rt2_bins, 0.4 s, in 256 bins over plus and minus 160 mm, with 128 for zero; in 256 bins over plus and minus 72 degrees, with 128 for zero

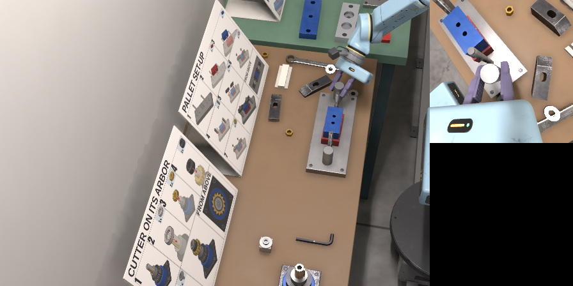R 473 35 82, 39 67 -63, 87 -50 0, 27. Base. Camera 419 1350 1617, 19 -56 -81, -97 -22 -7

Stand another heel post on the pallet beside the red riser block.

0 129 128 123 129 127 127 254 128 128 128
